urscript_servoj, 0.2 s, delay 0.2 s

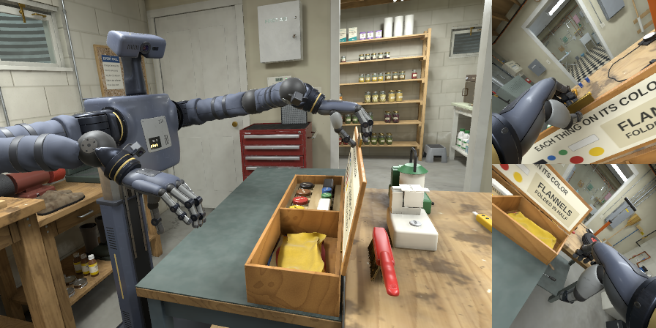R joints 94 95 -95 124 -114 40 -153, 489 -378 171, 27 3 -96, 94 21 27, 80, tips 15 -1 124, 21 94 126, 4 94 125, -12 95 121, -27 92 108. L joints 96 5 -87 54 39 -65 66, 788 19 273, 40 5 -91, -91 -12 -40, 16, tips 15 -31 124, 21 -63 126, 4 -63 125, -13 -64 121, -28 -65 109. Torso joints 715. Base. Camera 875 -833 432, -43 87 -25, 90 43 -7
servoj([1.6440, 1.6594, -1.6571, 2.1712, -1.9840, 0.7046, -2.6638]) # right
rq_move(42) # right
set_thumb([0.015, -0.001, 0.124]) # right
set_index([0.021, 0.094, 0.126]) # right
set_middle([0.004, 0.094, 0.125]) # right
set_ring([-0.012, 0.095, 0.121]) # right
set_little([-0.027, 0.092, 0.108]) # right
servoj([1.6799, 0.0836, -1.5137, 0.9414, 0.6865, -1.1395, 1.1537]) # left
rq_move(211) # left
set_thumb([0.015, -0.031, 0.124]) # left
set_index([0.021, -0.063, 0.126]) # left
set_middle([0.004, -0.063, 0.125]) # left
set_ring([-0.013, -0.064, 0.121]) # left
set_little([-0.028, -0.065, 0.109]) # left
set_torso([0.715])
set_base([0.000, 0.000, 0.0000])

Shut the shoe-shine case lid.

servoj([1.6443, 1.6610, -1.6568, 2.1726, -1.9838, 0.7047, -2.6641]) # right
rq_move(43) # right
set_index([0.021, 0.094, 0.125]) # right
set_ring([-0.012, 0.095, 0.122]) # right
set_little([-0.027, 0.095, 0.107]) # right
servoj([1.6817, 0.1090, -1.5224, 1.0277, 0.6464, -1.1820, 1.2142]) # left
set_thumb([0.015, -0.031, 0.125]) # left
